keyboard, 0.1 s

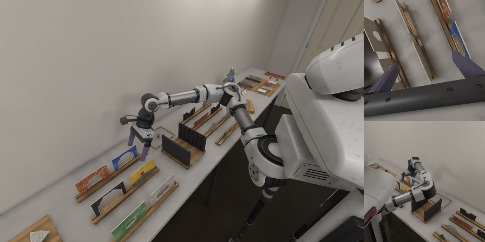R -180 559 526, -30 91 -30, -62 6 79, 110. Base. Camera 753, 2 60 80, 100 -3 0

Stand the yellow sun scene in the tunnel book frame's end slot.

> a1 f5 s1 q2 j1
